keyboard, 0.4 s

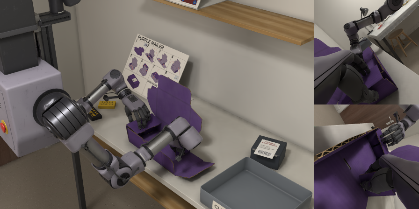R 86 1094 1487, 28 88 37, -68 -9 73, 5, tips 16 46 124, 22 59 124, 5 73 122, -13 70 122, -33 72 109. L -105 1034 1622, 24 95 -20, -59 31 74, 49, tips 18 -10 124, 23 -72 126, 5 -77 129, -12 -65 121, -34 -74 110. Base. Camera 1872, -1 50 87, 100 2 0

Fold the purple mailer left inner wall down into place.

R> x5 L> d3 f5 s3 x15 index 0 -1 1 middle 0 -1 0
